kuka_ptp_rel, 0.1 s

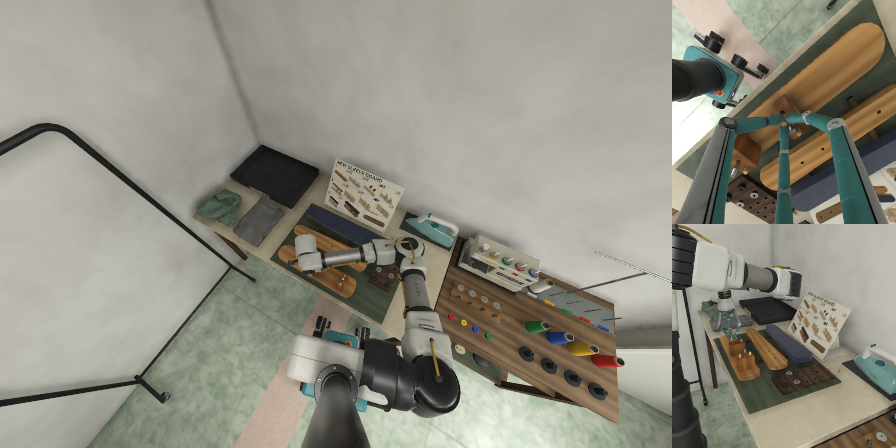R joints 74 -1 -100 109 68 -88 109, 363 201 938, 6 0 -100, 100 6 5, 4, tips 0 -8 199, 8 4 199, -8 5 199. Torso joints 483. Base. Camera 42 14 1991, 48 11 -87, 23 -97 0

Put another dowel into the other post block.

; hold
